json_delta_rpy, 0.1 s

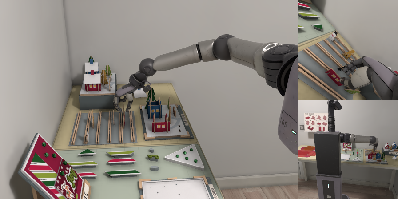R 495 -512 70, 0 0 -100, 99 -12 0, 14, tips 13 26 104, 20 53 105, 5 53 105, -9 34 55. Base. Camera 511 542 614, -10 -90 -43, -99 11 1

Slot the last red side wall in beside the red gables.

{}
